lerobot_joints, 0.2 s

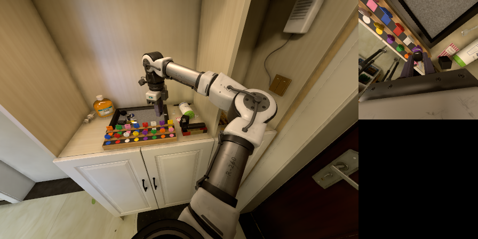R joints 54 115 -80 92 -65 98 -17, 743 -26 130, 0 0 -100, 86 -50 0, 24. Torso joints 688. Base. Head -12 38. Camera 254 -18 459, 77 -17 -61, -21 -98 0
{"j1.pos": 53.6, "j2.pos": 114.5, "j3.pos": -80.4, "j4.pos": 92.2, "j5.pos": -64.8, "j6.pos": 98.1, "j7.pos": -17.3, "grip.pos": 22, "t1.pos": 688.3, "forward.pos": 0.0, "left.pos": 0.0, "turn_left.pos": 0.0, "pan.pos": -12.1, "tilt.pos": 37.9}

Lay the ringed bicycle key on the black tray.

{"j1.pos": 44.6, "j2.pos": 112.9, "j3.pos": -84.0, "j4.pos": 85.2, "j5.pos": -67.6, "j6.pos": 96.9, "j7.pos": -20.0, "grip.pos": 0, "t1.pos": 688.2, "forward.pos": 0.0, "left.pos": 0.1, "turn_left.pos": 0.0, "pan.pos": -12.2, "tilt.pos": 37.9}
